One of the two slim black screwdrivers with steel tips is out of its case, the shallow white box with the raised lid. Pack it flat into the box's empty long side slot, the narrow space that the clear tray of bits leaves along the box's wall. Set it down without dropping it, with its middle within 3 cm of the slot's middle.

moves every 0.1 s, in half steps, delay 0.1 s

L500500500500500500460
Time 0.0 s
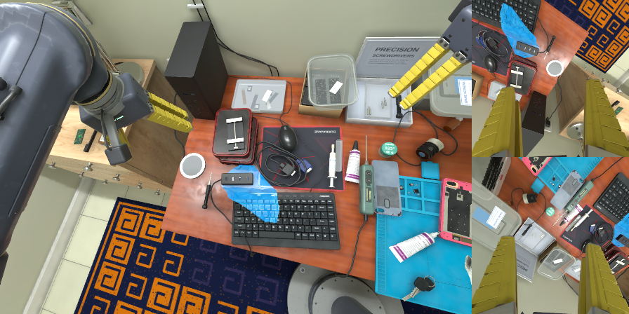C567 R577598314500600500407500463110e661536293 L443595301500600500407500463110e415548220

L499506498502502499460
L500514496504504500460
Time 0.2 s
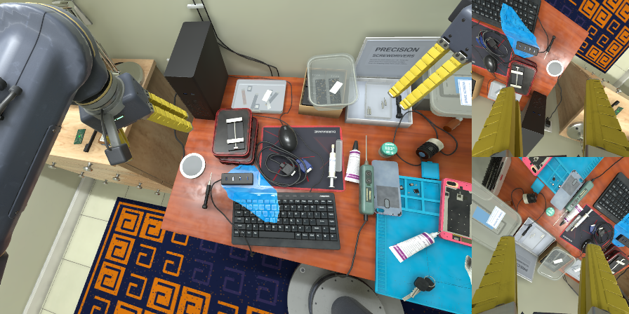C567 R577598314500600500407500463110e661536293 L442595300500600501407500464108e415548219

L502530488507508501500
L505546481512512502460
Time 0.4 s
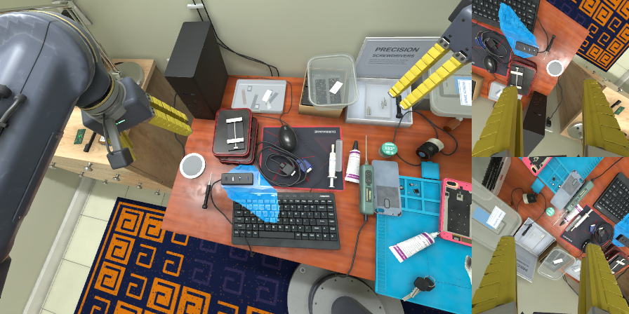C567 R577598314500600500407500463110e661536293 L443597300500600503406501466093e414551218

L505568470518518501460
L505584465522524501460
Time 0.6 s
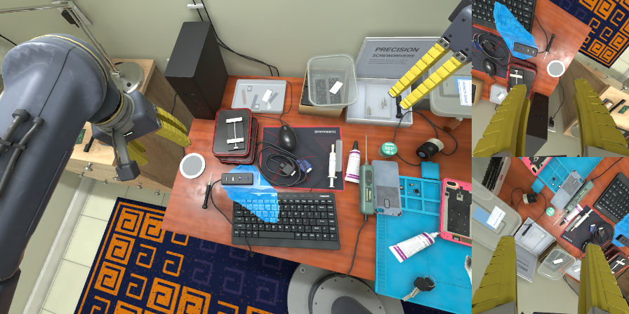C567 R577598314500600500407500463110e661536293 L443604297499600508404502472066e413556212

L506594463525526503460
L507596460527526502471
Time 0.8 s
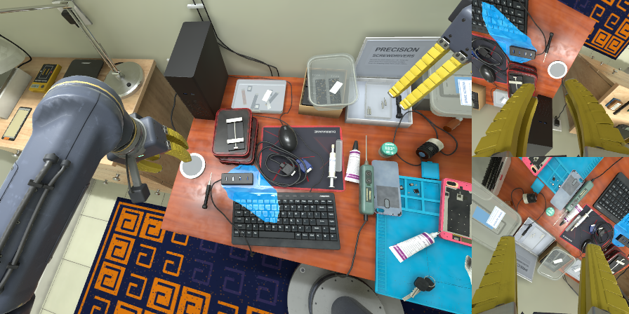C567 R577598314500600500407500463110e661536293 L444614293500599517402503481039e411563204

L506598458527526502500
L506598458527528502500
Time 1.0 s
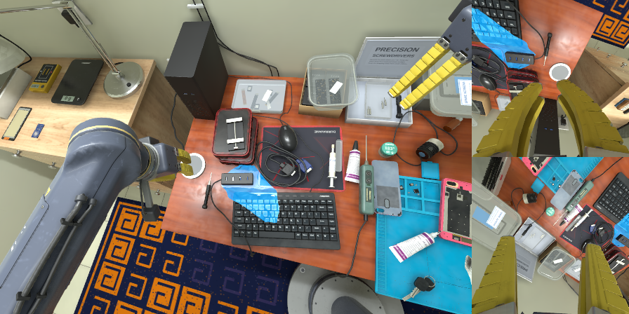C567 R577598314500600500407500463110e661536293 L445624289501597526401503491025e409569195

L508598462527528502500
L509598459527528502500
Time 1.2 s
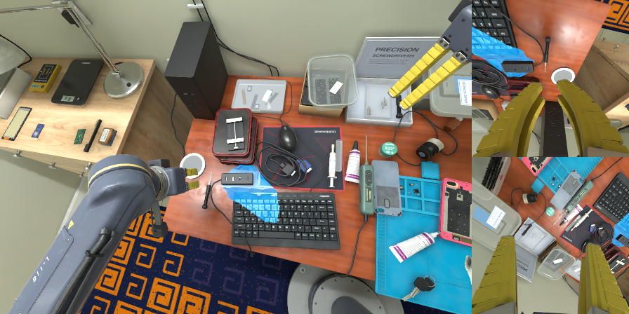C567 R577598314500600500407500463110e661536293 L446636284504593536400503503025e409574186

L507586465525524503500
L506574467522520501500
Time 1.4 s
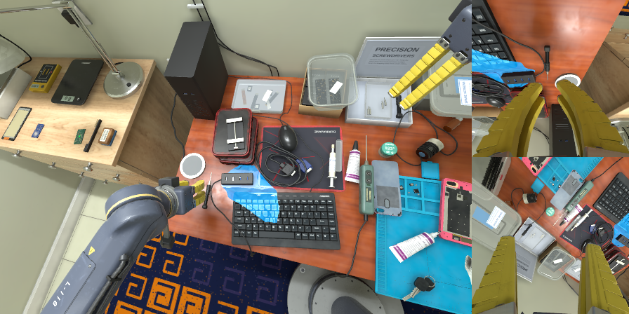C567 R577598314500600500407500463110e661536293 L446643281506591542401501510025e408577178

L503554477517514499500
L502536484511510500500
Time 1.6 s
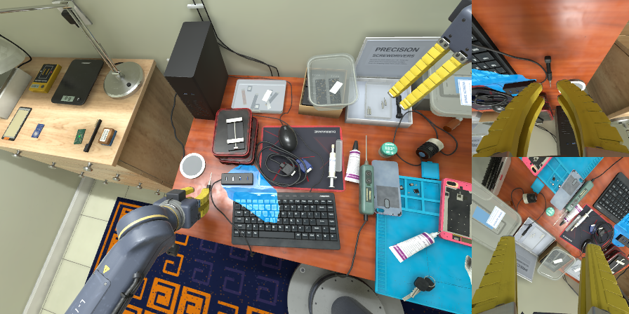C567 R577598314500600500407500463110e661536293 L447650278509587548401501517025e409579173

L501518493
hold
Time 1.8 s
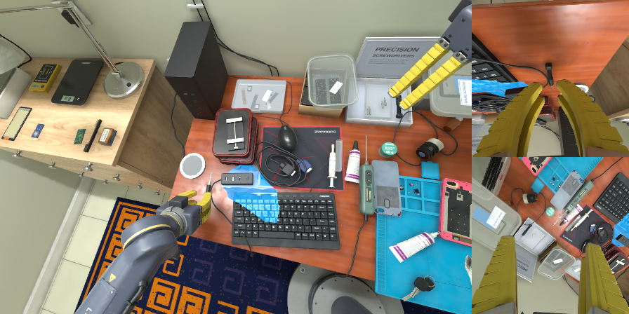C567 R577598314500600500407500463110e661536293 L447652277509587549402500518025e409579171

L500502500
hold
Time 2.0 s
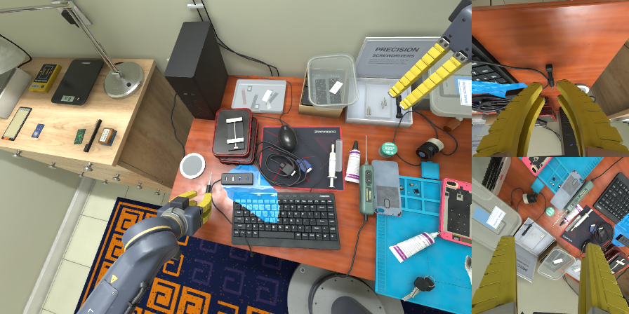C567 R577598314500600500407500463110e661536293 L447652277509587549402500518025e409579171

hold
L500506500
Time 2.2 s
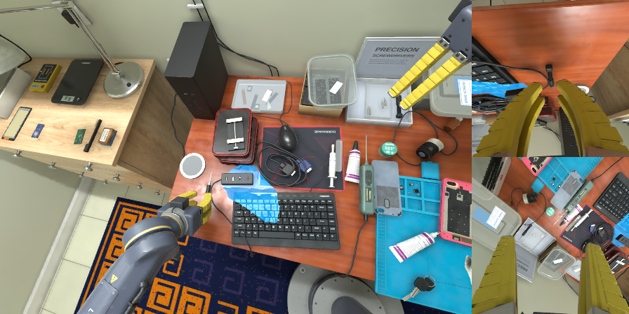C567 R577598314500600500407500463110e661536293 L447652277509587549402500518025e409579171

L500514500
L500528500
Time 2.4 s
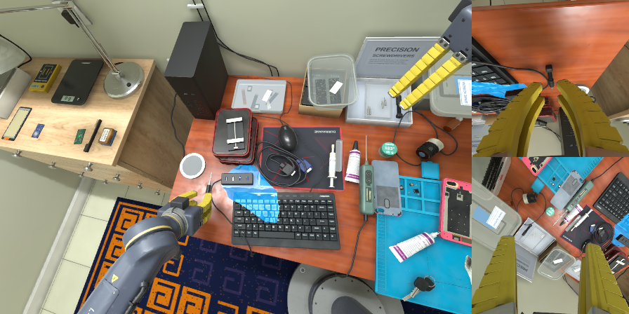C567 R577598314500600500407500463110e661536293 L447653277509587549402500518025e409580172

L497542499
L497542499
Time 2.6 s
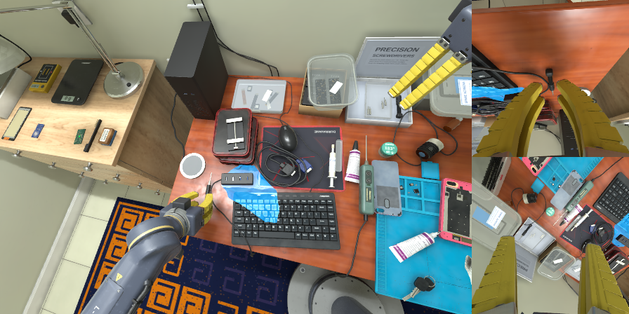C567 R577598314500600500407500463110e661536293 L447657277509587549402500518025e410582172

L500532500
L500518500
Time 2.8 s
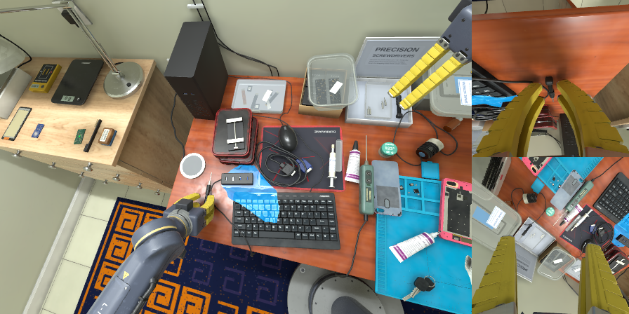C567 R577598314500600500407500463110e661536293 L447661277509587549402500518025e411584172

hold
hold
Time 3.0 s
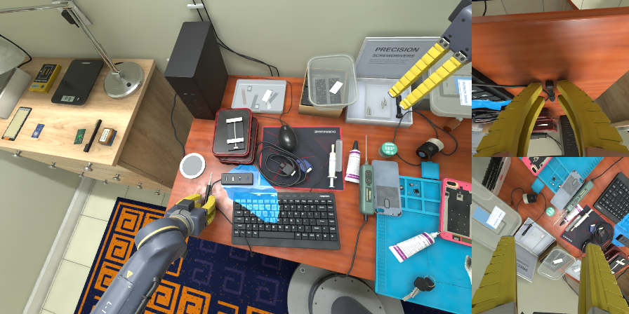C567 R577598314500600500407500463110e661536293 L447662277509587549402500518025e411584172

L500500500500500500490
L500500500500500500475
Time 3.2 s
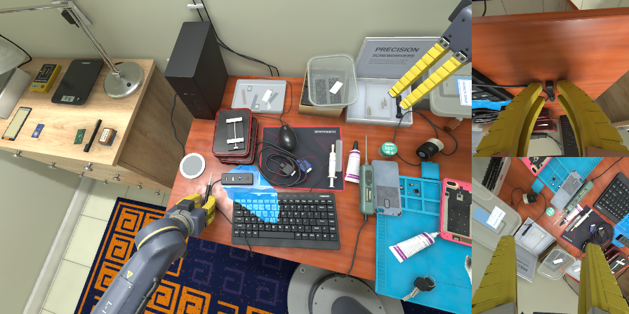C567 R577598314500600500407500463110e661536293 L447662277509587549402500518024e411584172

hold
hold
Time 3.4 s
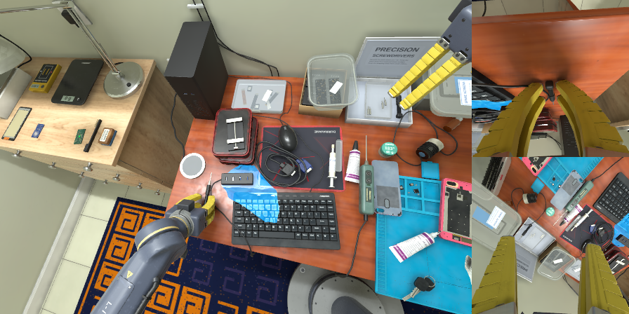C567 R577598314500600500407500463110e661536293 L447662277509587549402500518013e411584172

hold
hold
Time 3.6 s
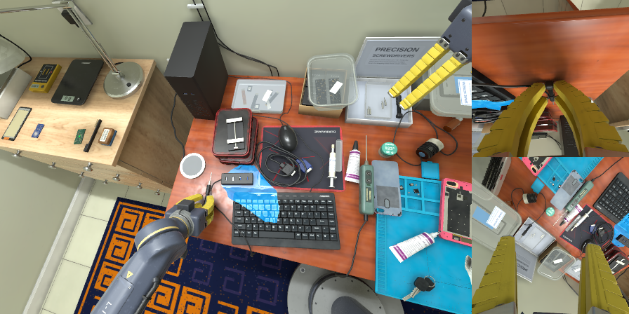C567 R577598314500600500407500463110e661536293 L447661277509587549402500518011e411584172

hold
L501494502
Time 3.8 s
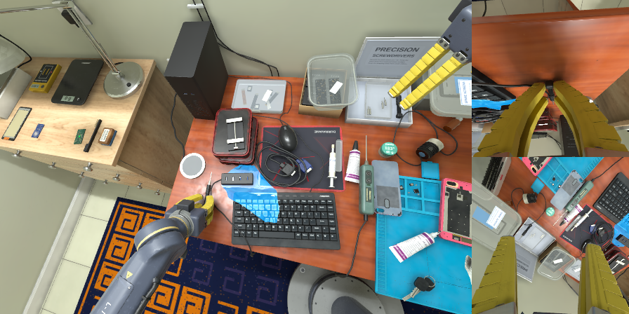C567 R577598314500600500407500463110e661536293 L447661277509587549402500518010e411584172

L501480502
L501468502
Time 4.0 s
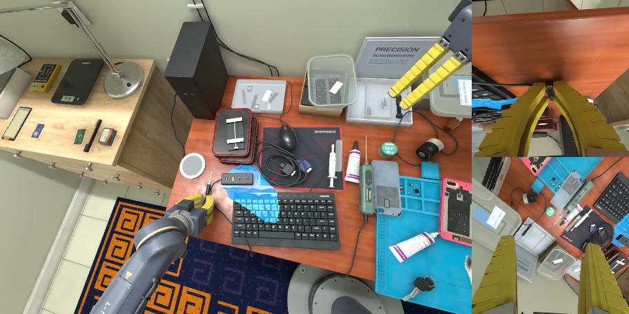C567 R577598314500600500407500463110e661536293 L447659277509587549402500518010e411583172

L500464500
L500474500
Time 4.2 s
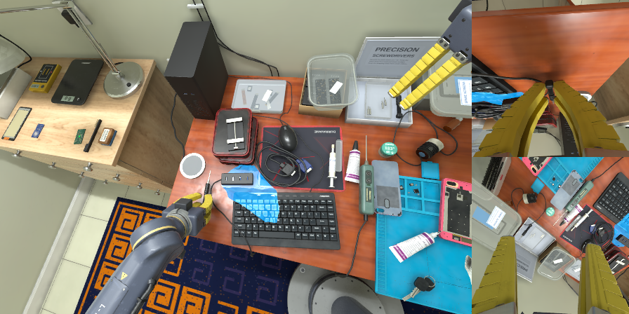C567 R577598314500600500407500463110e661536293 L447656277509587549402500518010e410581172

L500486500
hold
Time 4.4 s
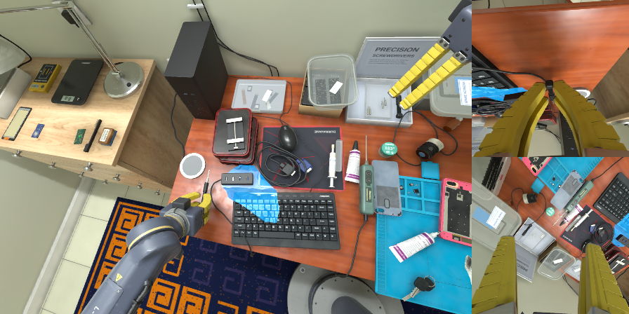C567 R577598314500600500407500463110e661536293 L447654277509587549402500518010e409581172

hold
R502500499
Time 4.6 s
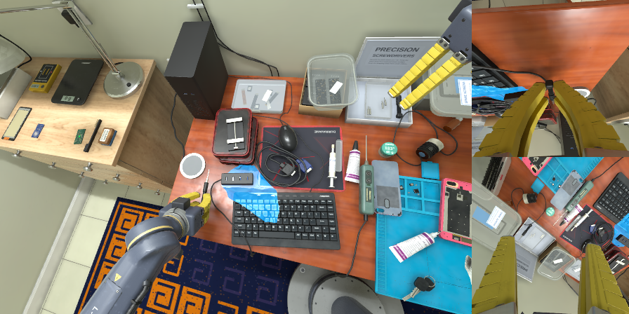C567 R577598314500600500407500463110e661536293 L447654277509587549402500518010e409580172

R508500499 L503492501
R521498498 L510480502501500502500
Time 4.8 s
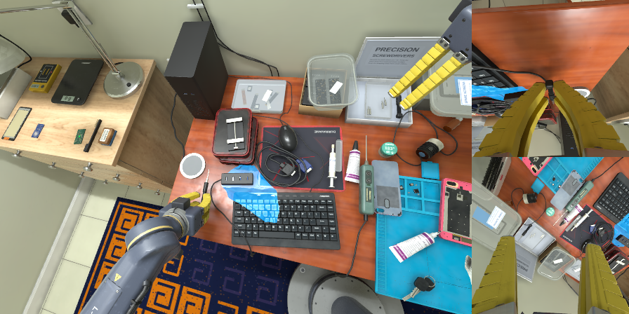C567 R578598314500600500407500463110e661536293 L447654277509587549402500518010e409580172

R542496497 L519460505
R562494498 L529442507499502503500
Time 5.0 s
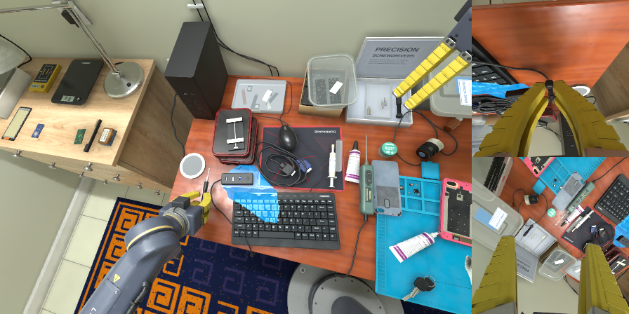C567 R582598314500600500407500463110e665535292 L449650278509587549402499518010e409580172

R583492495 L544428512498502505500
R597490494 L561424516496500506500
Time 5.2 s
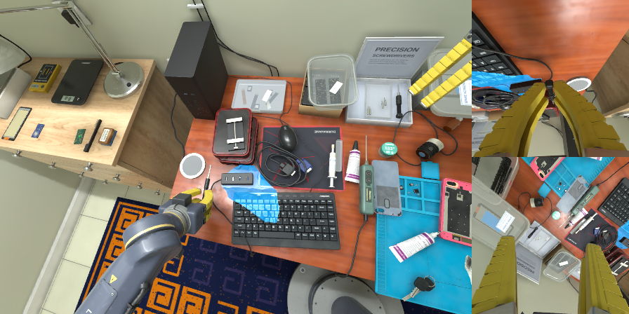C567 R592597313500600500407500463110e672535289 L454641279507587549402497519010e409578175

R607490492 L583438521494500507500
R607490492 L598460526495502509500
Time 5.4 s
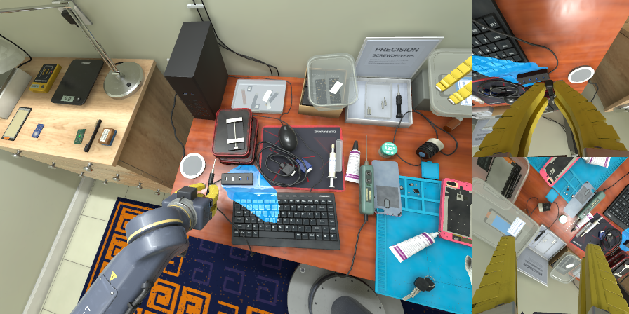C567 R603595312500600500407500463110e682534283 L463635282505588547402495519010e410579181

R608490494e584502443 L606484529496502510500
R604490493 L610496530495500509500
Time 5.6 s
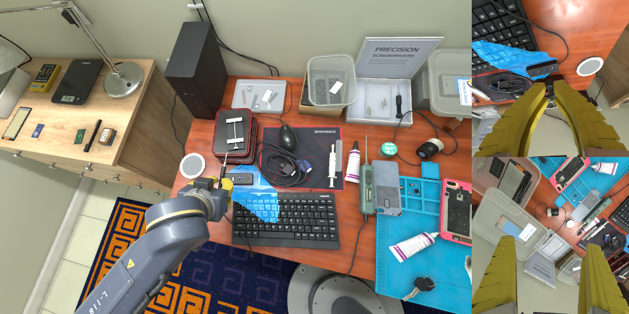C567 R614594311500600500407500463110e691534277 L474633284502589546402492520010e415584190

R591494494 L613502531497500508500
R574494495 L612502529497500508500
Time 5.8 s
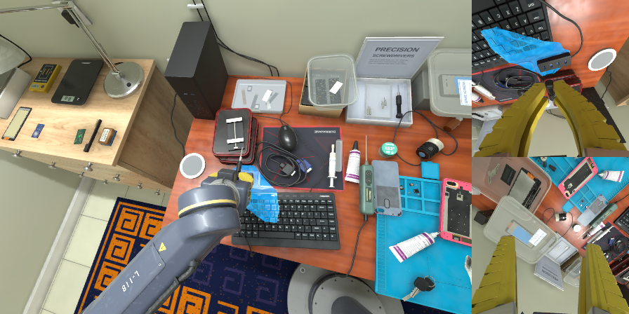C567 R622594311499600500407500463110e698534271 L483633287500589545402490520010e421588200

R550496496 L609504528496500510500
R532496498 L608502530496502510500
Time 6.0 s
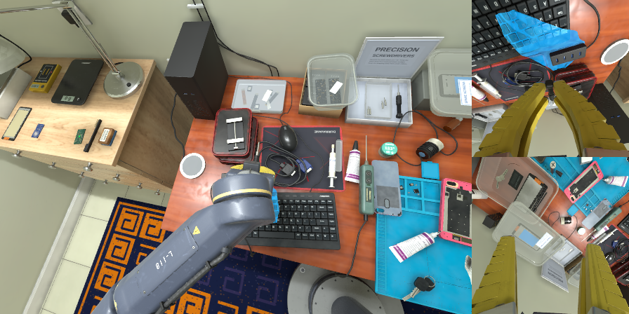C567 R628593311500600500407500463110e703534267 L494634290497590544403487520010e429592211

R513498499 L608502530495502509500
L609504528495500509500e596526583
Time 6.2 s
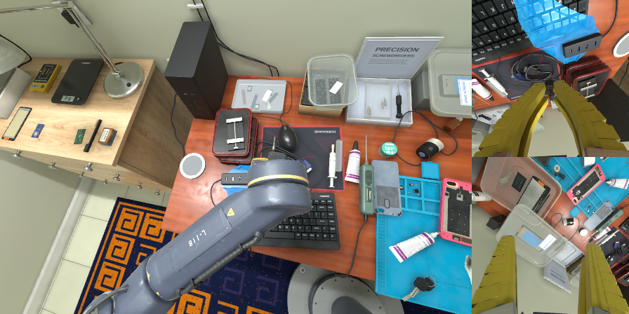C567 R629593310500600500407500463110e704534266 L508634294494591542404484521010e438595220

L609502528497500508500
L609502528497502508500
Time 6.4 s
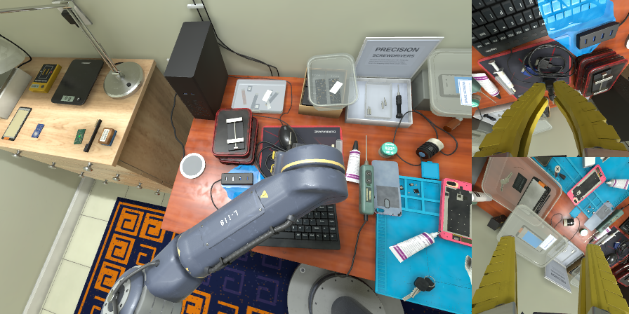C567 R629593310500600500407500463110e703534267 L520634297491591541404481521010e449597229

R500500500 L609500528497502508500
L609502528497500508500
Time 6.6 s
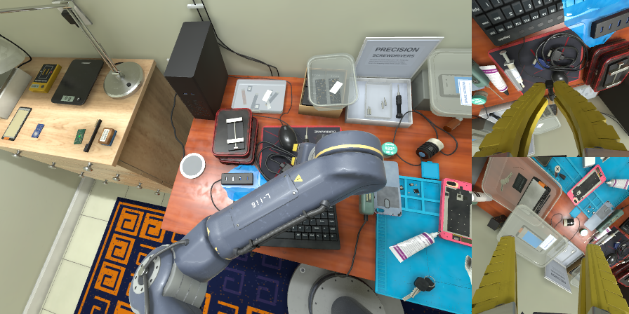C567 R629593311500600500407500463110e703534267 L531635300489591539405479522010e459598237

L609502528498500510500
L608504528495502509500
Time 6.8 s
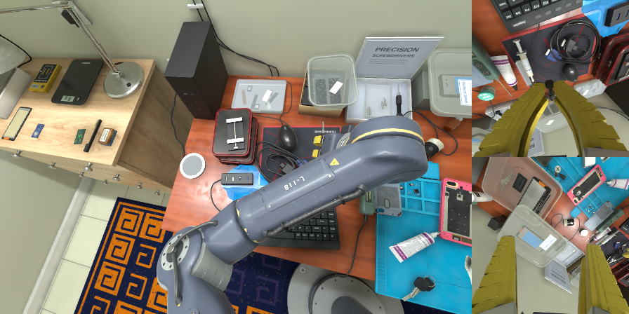C567 R629593310500600500407500463110e703534267 L539635302486591538405476522010e471597243

L607504533497502508500
L603508539497500508500
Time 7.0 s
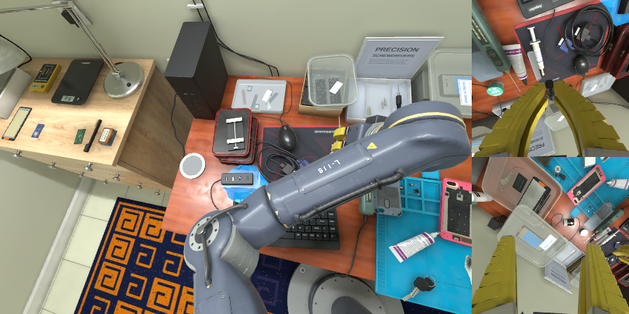C567 R629593311500600500407500463110e703534267 L551636305483592536406474523010e483596249

L596512553499500507500
L584518566498502505500
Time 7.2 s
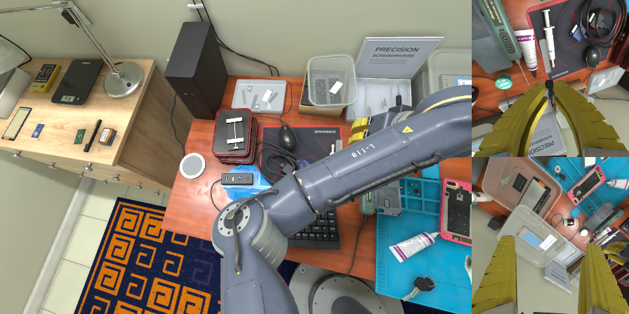C567 R629593310500600500407500463110e703534267 L563637312480592535407471523010e495594253

L562526580
L543532591
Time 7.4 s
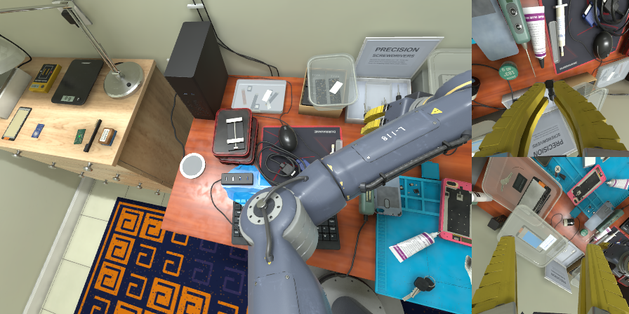C567 R629593310500600500407500463110e703534267 L569640321479592534408470524010e506592255

L526532587
L515526572504502498500
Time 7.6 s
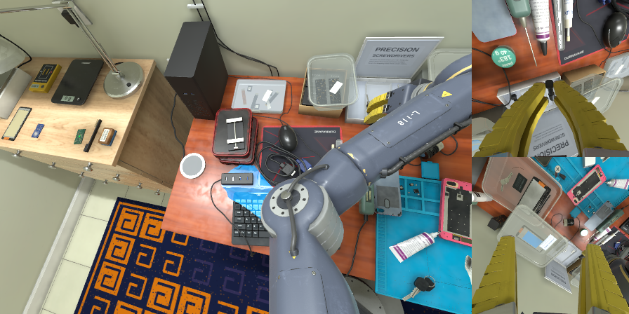C567 R629593311500600500407500463110e703534267 L572644329479592534408470524010e514589257

L508518551
L503512533
